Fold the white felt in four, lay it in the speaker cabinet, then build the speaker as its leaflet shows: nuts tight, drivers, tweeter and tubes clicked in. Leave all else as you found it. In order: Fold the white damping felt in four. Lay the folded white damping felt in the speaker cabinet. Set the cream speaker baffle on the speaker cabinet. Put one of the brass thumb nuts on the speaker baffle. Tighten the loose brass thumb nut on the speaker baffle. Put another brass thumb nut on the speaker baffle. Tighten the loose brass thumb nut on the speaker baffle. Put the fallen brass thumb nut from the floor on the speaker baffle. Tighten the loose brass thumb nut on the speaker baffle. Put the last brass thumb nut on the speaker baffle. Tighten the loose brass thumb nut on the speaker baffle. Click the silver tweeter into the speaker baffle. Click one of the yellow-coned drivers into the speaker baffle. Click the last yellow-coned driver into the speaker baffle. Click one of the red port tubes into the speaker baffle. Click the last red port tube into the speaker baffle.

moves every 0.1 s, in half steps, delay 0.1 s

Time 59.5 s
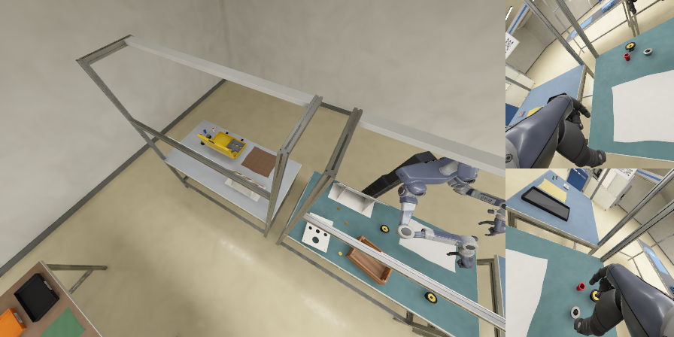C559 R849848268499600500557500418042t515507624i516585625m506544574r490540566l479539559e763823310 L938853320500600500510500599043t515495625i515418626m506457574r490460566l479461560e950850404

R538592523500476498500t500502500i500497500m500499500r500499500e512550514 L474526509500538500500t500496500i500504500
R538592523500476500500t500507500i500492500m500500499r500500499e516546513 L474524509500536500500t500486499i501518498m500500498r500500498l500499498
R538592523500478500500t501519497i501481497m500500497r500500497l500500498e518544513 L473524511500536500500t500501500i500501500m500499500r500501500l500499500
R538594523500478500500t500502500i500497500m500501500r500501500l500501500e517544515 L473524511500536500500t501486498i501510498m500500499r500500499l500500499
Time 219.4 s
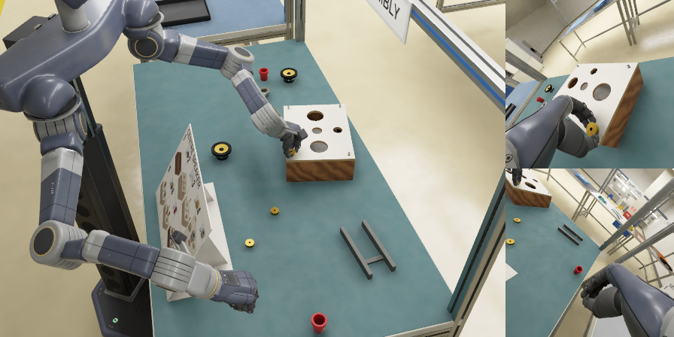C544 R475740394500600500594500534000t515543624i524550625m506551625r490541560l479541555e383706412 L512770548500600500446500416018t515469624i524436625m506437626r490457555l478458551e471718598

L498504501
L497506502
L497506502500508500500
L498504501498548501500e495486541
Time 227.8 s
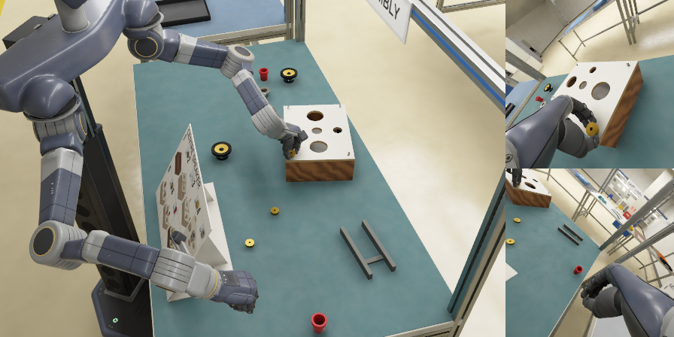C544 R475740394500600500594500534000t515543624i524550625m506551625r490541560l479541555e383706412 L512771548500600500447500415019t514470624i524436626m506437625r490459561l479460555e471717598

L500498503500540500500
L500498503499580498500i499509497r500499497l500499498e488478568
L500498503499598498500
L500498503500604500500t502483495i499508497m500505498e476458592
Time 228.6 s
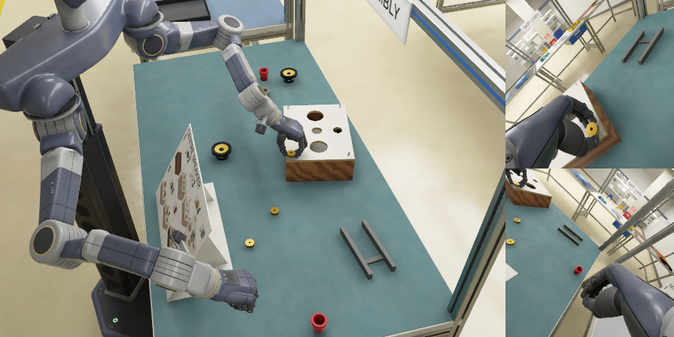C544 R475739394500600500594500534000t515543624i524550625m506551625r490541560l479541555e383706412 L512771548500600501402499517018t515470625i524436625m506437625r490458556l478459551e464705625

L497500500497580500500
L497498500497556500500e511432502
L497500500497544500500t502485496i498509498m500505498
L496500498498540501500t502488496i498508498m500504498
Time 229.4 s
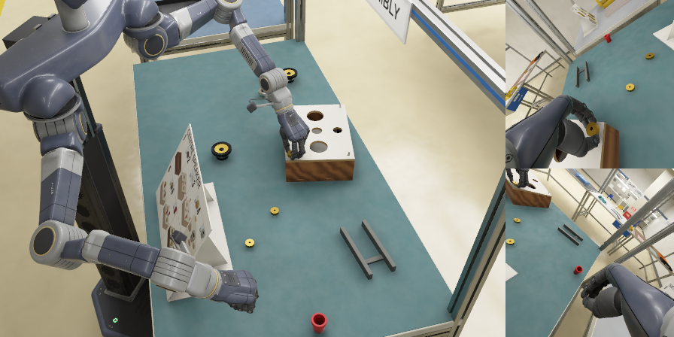C544 R475740394500600500594500534000t515543624i524550625m506551625r490541560l479541555e383706412 L513772548500600501448499586018t515470625i524436625m506437625r490457556l478458551e464683630

L497498500499546498500t501484495i499508497m500504498e481586501
L497498500500552500500t501483495i499509497m500505498e489584485
L497500500501572502500t500487496i499508497m501504498e508576460
L497500500500592500500t500487496
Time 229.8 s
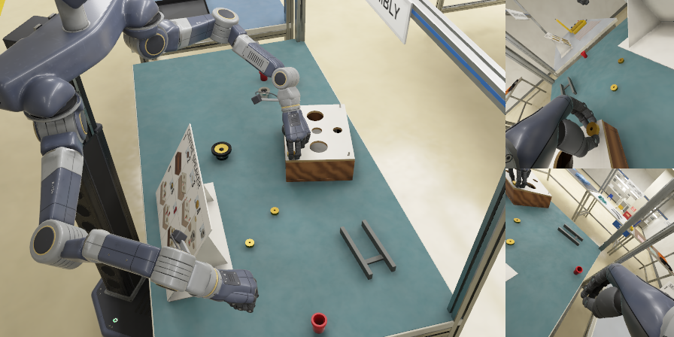C544 R475740394500600500594500534000t515543624i524550625m506551625r490541560l479541555e383706412 L513771548500600500484500599018t515470625i524436625m506437625r490457556l478458551e460701631

L494500499500602500500t501485495i499509497m500505498e555506423
L496498501500604500500t502483495m500506498
L496498501500606500500t503482495i499509498
L496498501502606499500m500506498e560472385
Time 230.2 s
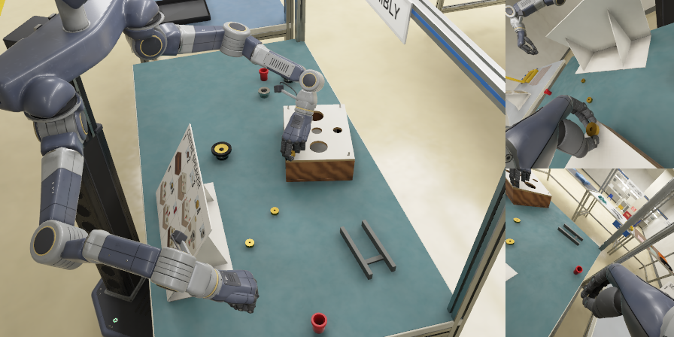C544 R475740394500600500594500534000t515543624i524550625m506551625r490541560l479541555e383707412 L513772548500600499556501583018t514470624i524437625m506437625r490457556l478458551e469706616

L496498501502604499500e550462382
L494498502502604499500
L495498504502606499500
L497498502504596499500
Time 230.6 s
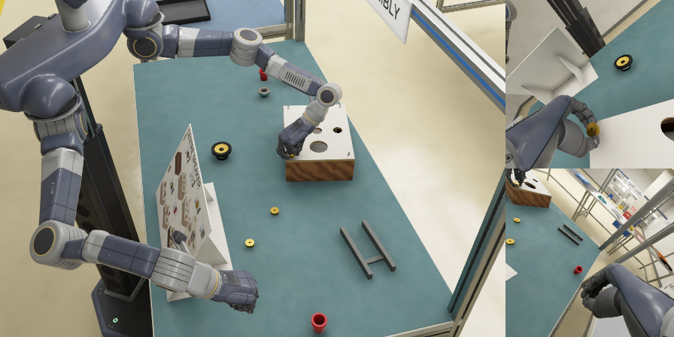C544 R475740394500600500594500534000t515543624i524550625m506551625r490541560l479541555e383706412 L513772548500600498598500519018t515471625i524437625m506438624r490457556l478458551e479700593

L497498502504558499500
hold
Lt500481494i498509497m500504498
hold
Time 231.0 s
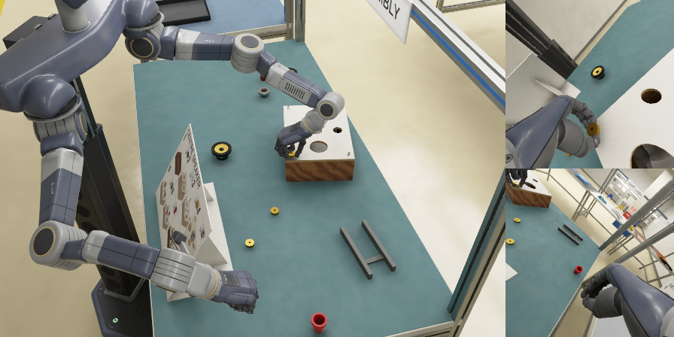C544 R475740394500600500594500534000t515543624i524550625m506551625r490541560l479541555e383706412 L513772547499600499599501483018t516471625i524437625m507438624r490457556l478458551e480699582

Lt500486496i499506498m500503499
L496498505t500496500i500502500m500501500
L496498505500490497500t501501500i500499500m500499500e504494502
L496498505500452497500t501502500i500498500m500498500
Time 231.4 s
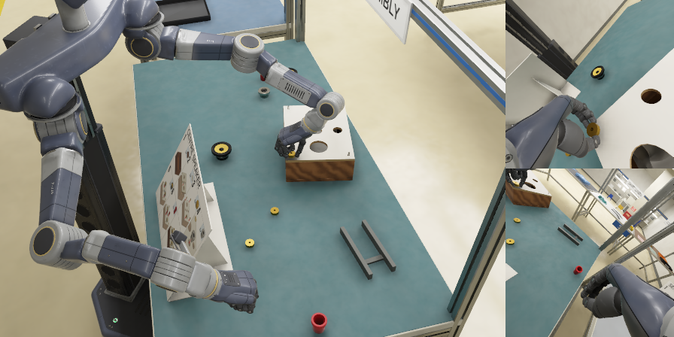C544 R475740394500600500594500534000t515543624i524550625m506551625r490541560l479541555e383706412 L512771547499600500599501484020t515472625i524437626m507438625r490457556l478458551e480699582

L499500506502414499500t501502499i500496500m500496500
L499500506500398500500t501502499i500496500e484518586
L499500506500394500500
L499498506500394500500t500501500e463518609
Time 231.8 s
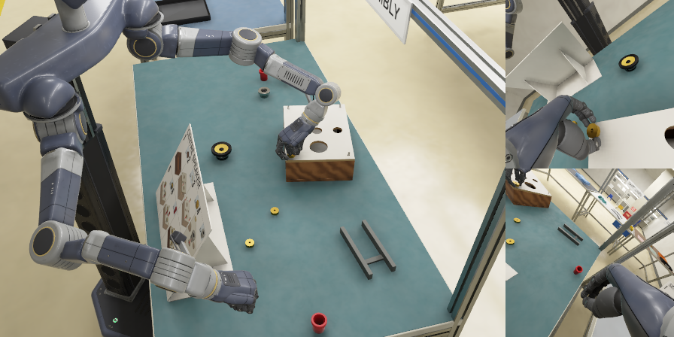C544 R475740394500600500594500534000t515543624i524550625m506551625r490541560l479541555e383706412 L512772547500600500590500544027t516475624i524433626m507434625r490457556l478458551e479701595

L501498504499394498500
L500500503499394498500r500501502l500501501e444514603
L500498503500394500500t499499500m500499500r500502506l501502505
L500498503500394500500r500501505l500501504
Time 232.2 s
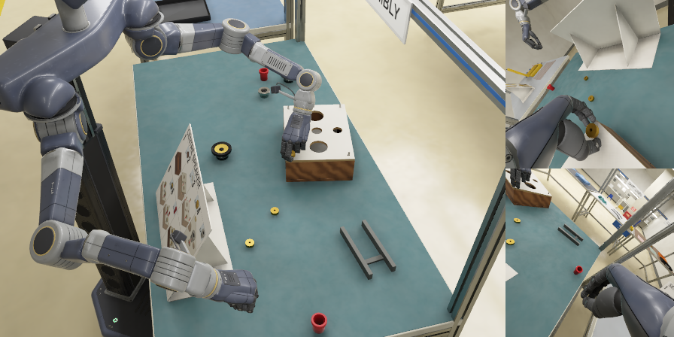C544 R475740394500600500594500534000t515543624i524550625m506551625r490541560l479541555e383707412 L512772548500600500532500595028t516476625i524432626m507434625r490458557l478459551e469704618

L498498501499400498500t499498500r500501503l501501506e462466563
L497498500498422497500r501502503e488434538
L498498501499446498500m500499501r501502504l501501504e509422513
L498500501500456500500r500501503l500500502e521414495
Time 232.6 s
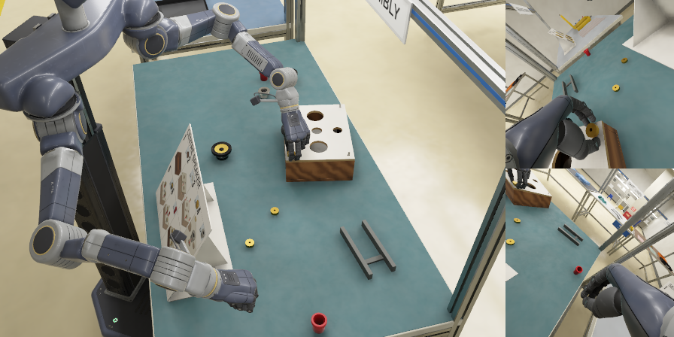C544 R475739394500600500594500534000t515543624i524550625m506551625r490541560l479541555e383706412 L512771548500600500468500595027t515474625i524432626m507433625r490460562l479461558e461697631

L498500501502458499500
L498498501499458498500r500499501l500500501
L496498501499462498500r500499501e518442474
L494498502498464501500r500499501
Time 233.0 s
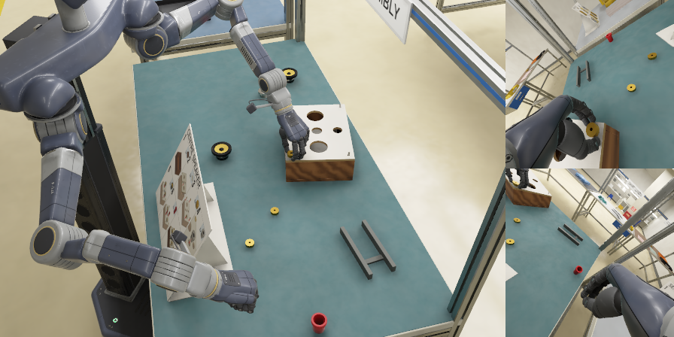C544 R475740394500600500594500534000t515543624i524550625m506551625r490541560l479541555e383706412 L513772548500600500440500580027t515474625i524432626m507432626r490460565l478461559e466679628

L496498501498464501500r500500501e498524504
L500498500500464500500
L500500500500466500500
L500500503500456500500
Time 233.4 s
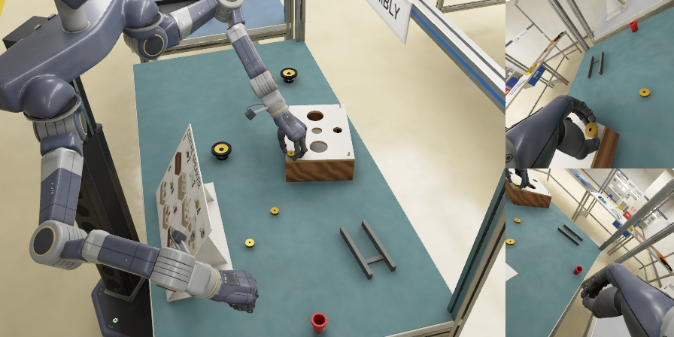C544 R475740394500600500594500534000t515543624i524550625m506551625r490541560l479541555e383707412 L512771548500600500422500562027t515474625i524432626m507432626r490460566l479461560e466681628

L498500501500430500500e497578492
L500498500500408500500
L500498500502398499500e526572441
L498500501502396499500e536560420
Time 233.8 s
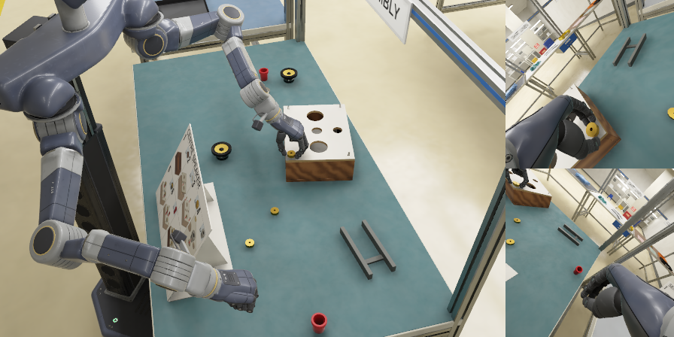C544 R475740394500600500594500534000t515543624i524550625m506551625r490541560l479541555e383706412 L512771548499600499401499511027t515474625i524432626m507432626r490460566l479461560e465697627

L498500501502396499500e537550409
L497500500501396502500
L497500500501396502500e525538402
L496500501501408502500
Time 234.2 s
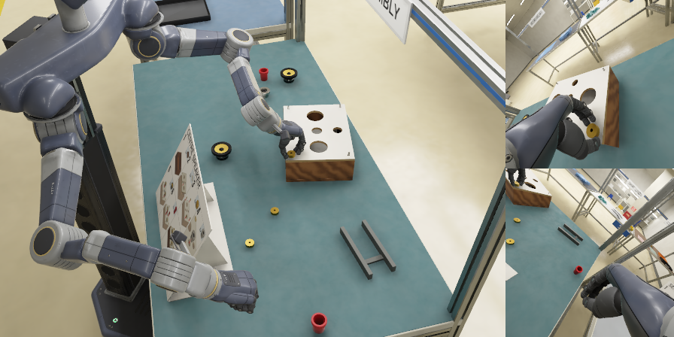C544 R475740394500600500594500534000t515543624i524550625m506551625r490541560l479541555e383707412 L513771548500600499422499438027t515474625i524432626m507432626r490460566l479461560e471709610

L496500501501448502500
L496502501501484502500
L497500502
hold
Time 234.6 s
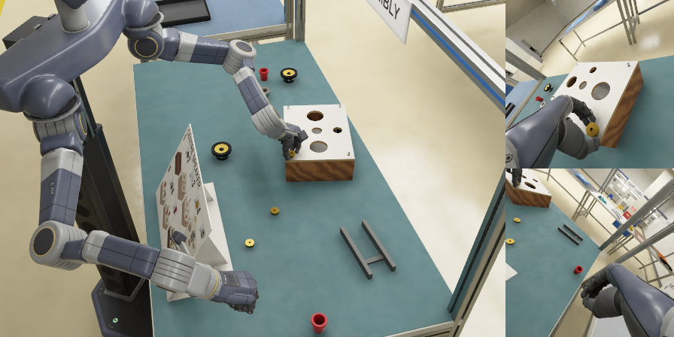C544 R475740394500600500594500534000t515543624i524550625m506551625r490541560l479541555e383706412 L512771548500600500447500415027t515474625i524432626m507432626r490460566l479461560e473713599

hold
Lt500497500i500502500m500503500
Lt500494500i500506500m500506500
hold
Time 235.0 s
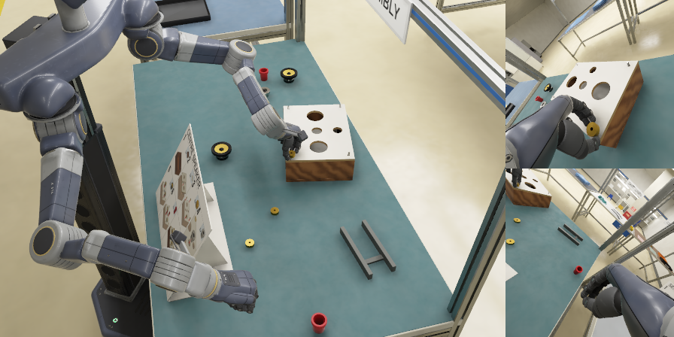C544 R475740394500600500594500534000t515543624i524550625m506551625r490541560l479541555e383706412 L512771548500600500446500416025t515473625i524433626m507433626r490460566l479461560e473713598

Lt500495500i500506500m500501500
Lt501494498i499502499m499503498l500500499
Lt501488496i499505498m499506497r500500498l500500497
Lt501485495i498506497m499508496r500500497l501500497
Lt501488497i499506498m500506498
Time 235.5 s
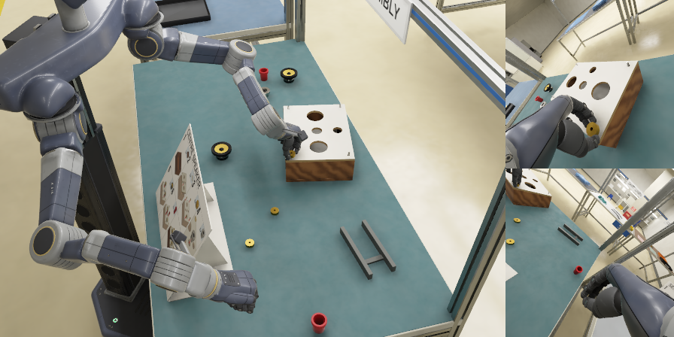C544 R475740394500600500594500534000t515543624i524550625m506551625r490541560l479541555e383706412 L512772548500600500446500416019t515470624i524436626m506436625r490460565l478461558e473713598

L500498503500498500500t501488497i499507498m500507498r500500497l501499497
Lr500500497
L500498503499502498500t501487496
L500498503499532498500r500500497l500500498e499486526
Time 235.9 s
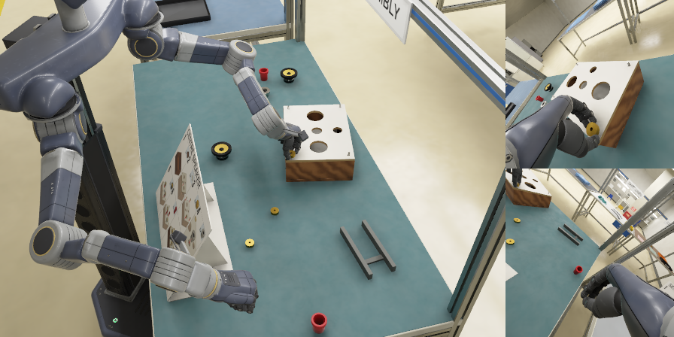C544 R475740394500600500594500534000t515543624i524550625m506551625r490541560l479541555e383706412 L512772548500600500447500415019t515470624i524436625m506436625r490460561l479460555e473713598

L500498503500574500500t501486496l500500498
L500498503500598500500r500499497e484464583
L500498503499604498500t501485495m500507497l500499498
L498498501499606498500t501484495i498507498m500508497e469452590
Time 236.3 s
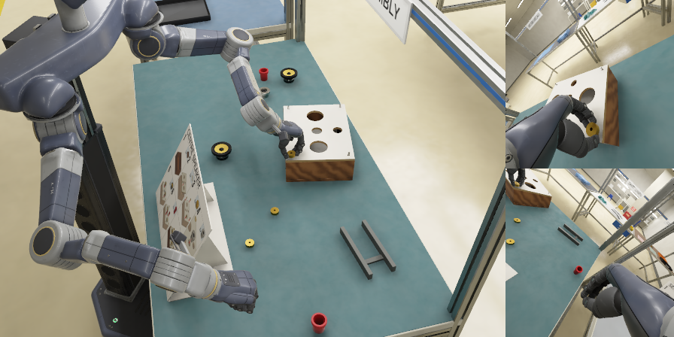C544 R475740394500600500594500534000t515543624i524550625m506551625r490541560l479541555e383706412 L512772548500600500410500457018t515470624i524437625m506436625r491460558l479460553e471708610

L498498501500606500500t501482495i498508498r499499499
L498498501500604500500r499499499l500499499e471436566
L497500500498604501500e486414542
L497498500498584501500m500509497r500499499
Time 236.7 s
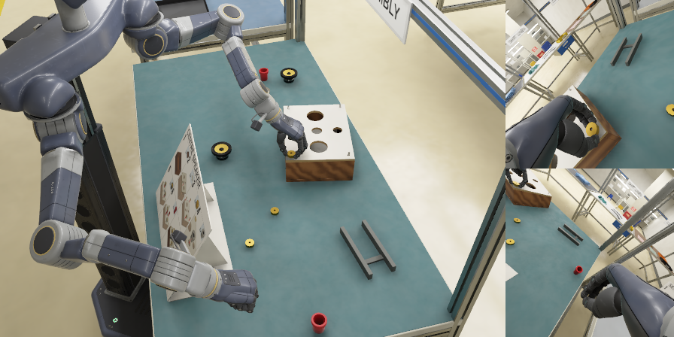C544 R475740394500600500594500534000t515543624i524550625m506551625r490541560l479541555e383706412 L512772548500600501406499534018t515469624i524436625m506436625r490459557l478458551e465697627

L497498500497556500500
L497500500497540500500
L497498500498536501500
L497498500500536500500e513462481
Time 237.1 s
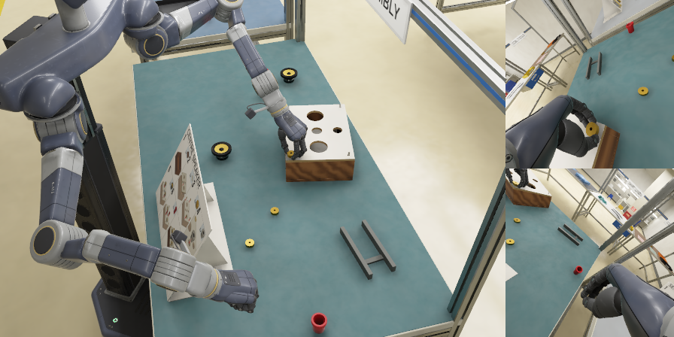C544 R475740394500600500594500534000t515543624i524550625m506551625r490541560l479541555e383706412 L512772548500600500428500570018t514469624i524436625m506436626r490458556l478458551e465681629

L500500500502536499500e498510504
L498498501500540500500e482562526
L497498500500544500500e474592529
L497498500500546500500e475604516
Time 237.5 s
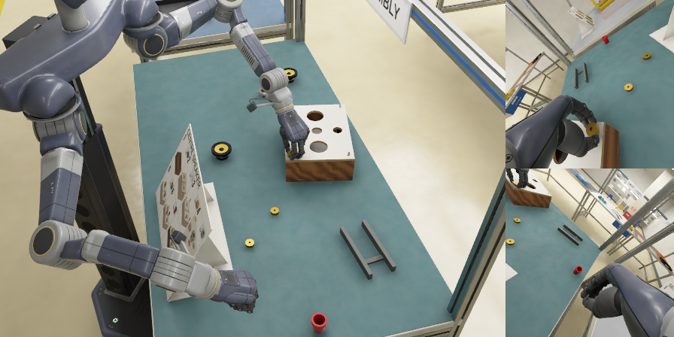C544 R475740394500600500594500534000t515543624i524550625m506551625r490541560l479541555e383706412 L513772548500600500451500587018t515469625i524436625m506436626r490458556l478458551e465682629

L497498500500548500500e481590501
L497498500499558498500e493578483
L497500500500578500500
L497500500500596500500
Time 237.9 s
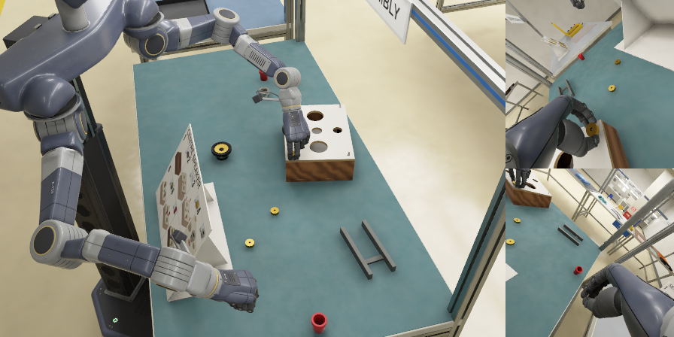C544 R475740394500600500594500534000t515543624i524550625m506551625r490541560l479541555e383706412 L513772548500600500490500599018t515469625i524436625m506436626r490458556l478458551e461701630

L496498501500604500500
L496498501500606500500e563488402
L496500501502606499500
L496500501502606499500e552470385
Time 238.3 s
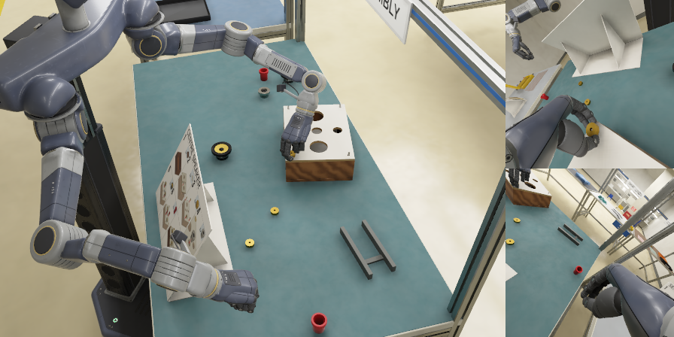C544 R476740394500600500594500534000t515543624i524550625m506551625r490541560l479541555e383706412 L513772548500600499562501578018t515470625i523437625m506436626r490458556l478458551e471704614

L496498501502606499500
L496498501502606499500
L496498501503606498500e519480394
L497498502504590499500
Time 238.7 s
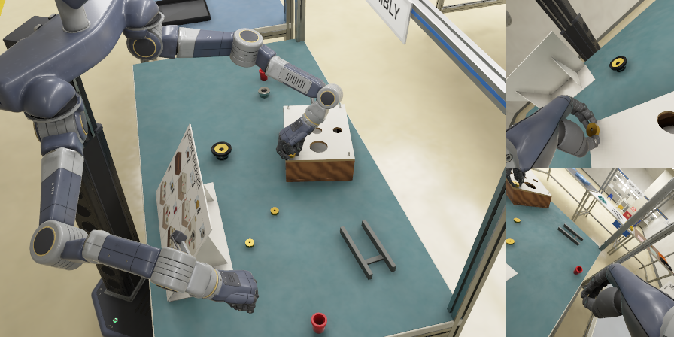C544 R475740394500600500594500534000t515543624i524550625m506551625r490541560l479541555e383707412 L513772548500600498599500511018t515471625i523437625m506437626r490458556l478458551e479700591

L497498502504550499500t499482494m500507497r500499499
L497498502502516499500
hold
hold
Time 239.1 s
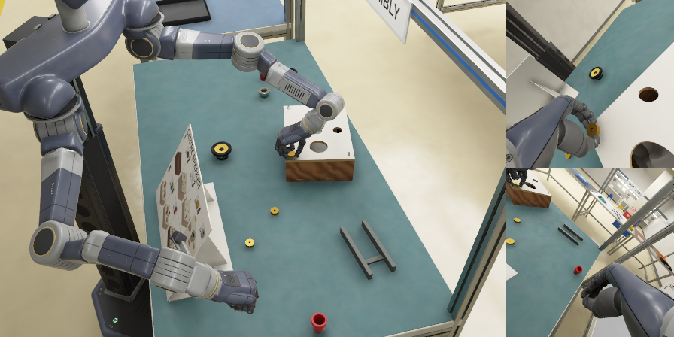C544 R475740394500600500594500534000t515543624i524550625m506551625r490541560l479541555e383707412 L513772548499600499598500480018t515471625i523437625m506438625r490457556l478458551e481697581

Lt500489497i499504499m500504498
L497498502502492499500t500498500i500501500m500501500
L497498502502456499500t500501500i500499500m500499500
L497498502502416499500t501502500i500497500m500497500e494510556
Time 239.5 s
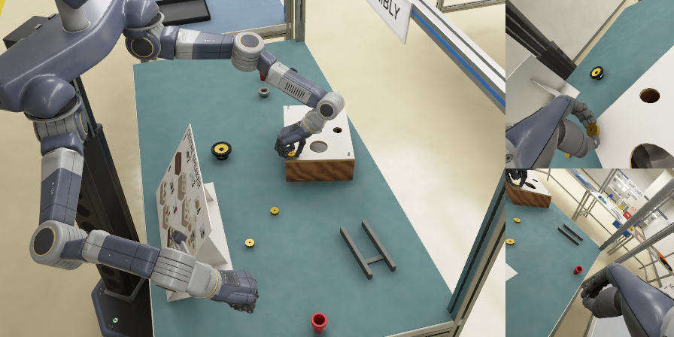C544 R475740394500600500594500534000t515543624i524550625m506551625r490541560l479541555e383707412 L512772548499600499599501486020t515472625i524437626m506437626r490457556l478458551e481698581

L499500506502398499500t501503500i500496500m500496500
L500500507502394499500i500497500m500496500e477516601
L499500506502394499500
L499498506500394497500m500498500r500500501e457514611
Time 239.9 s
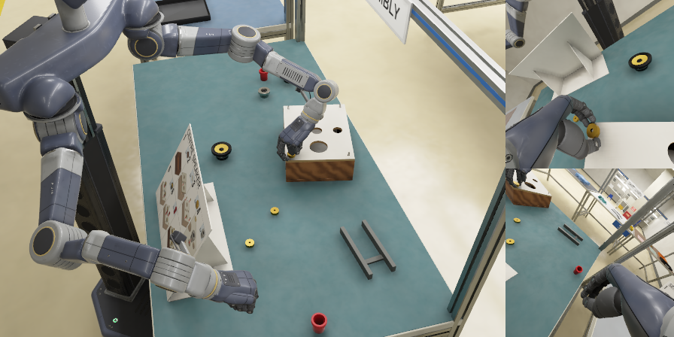C544 R475740394500600500594500534000t515543624i524550625m506551625r490541560l479541555e383706412 L512772547500600500582500557027t515475625i524433626m506433626r490457556l478458551e478701599

L501498504499392498500t500500499r500501502l500501501
L500498503499394498500r500502506l501502505e443504596
L498500501500398500500t500499500r500501504l500502504
L500498503500402500500t500499500r500502504l501502504e457480563
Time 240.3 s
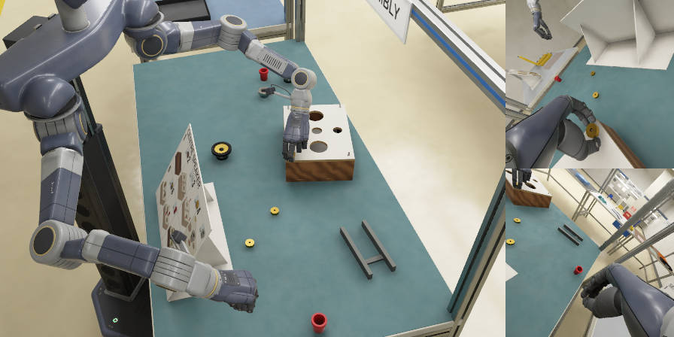C544 R475740394500600500594500534000t515543624i524550625m506551625r490541560l479541555e383707412 L512772548500600500518500598028t515475624i524433625m506432626r490459559l479460554e467703621

L498498501499418498500i500499500r500501505l500501504e477456544
L498498501499438498500
L498500501500450497500r500499503l500500503e506442508
L498500501500452497500r500500502
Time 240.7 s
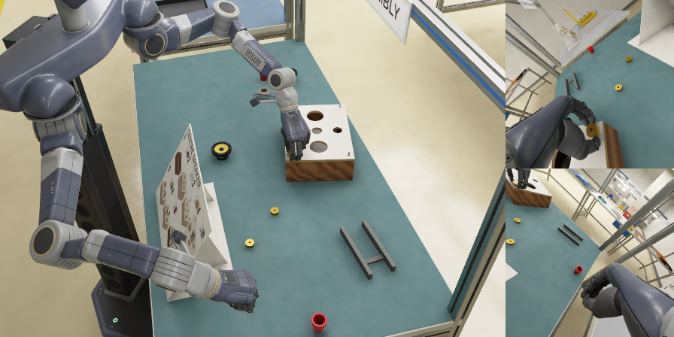C544 R475740394500600500594500534000t515543624i524550625m506551625r490541560l479541555e383707412 L513772548500600500462500593027t515474624i524432625m506432626r490460565l478461558e461695631

L497500502500454500500e521430485
L496498501498456501500e520448480
L496498501498460501500e510480490
L497498500498460501500
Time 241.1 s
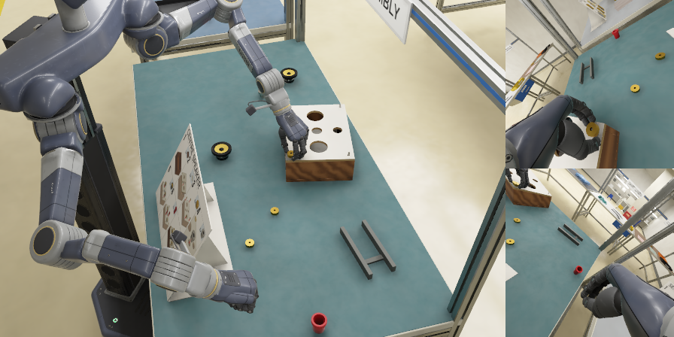C544 R475740394500600500594500534000t515543624i524550625m506551625r490541560l479541555e383706412 L512771548500600500434500575027t515474624i524432625m506432626r490460566l479461559e465682629

L498500501500460500500
L498500501502452499500e492558503
L500500503500428500500
L500498500499404498500e509588464
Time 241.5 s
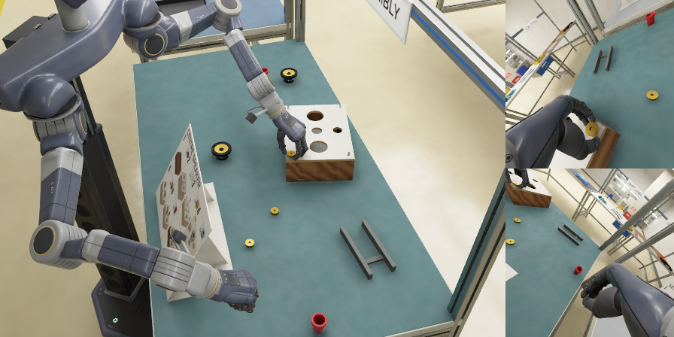C544 R475740394500600500594500534000t515543624i524550625m506551625r490541560l479541555e383706412 L512772548499600500412499548027t515474624i524432625m506432626r490460566l479461559e463690630

L500498500500394497500
L500498500502394499500e537558419
L498500501501394502500
L498500501501394502500e533544402
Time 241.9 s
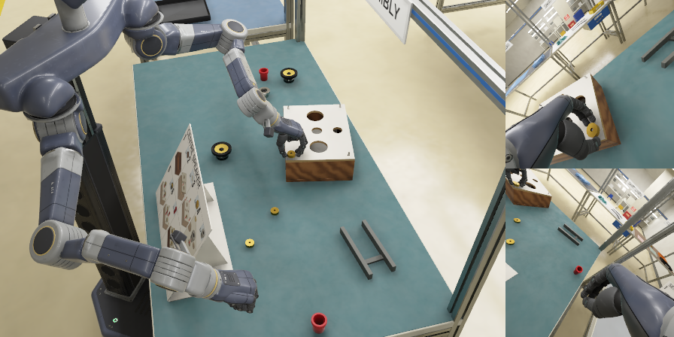C544 R475740394500600500594500534000t515543624i524550625m506551625r490541560l479541555e383706412 L513771548500600499404500473027t515474624i524432625m506432626r490460566l479461559e467706620

L496500501501396502500
L496500501503408500500e518526413
L496502501503448500500
L496500501501484502500
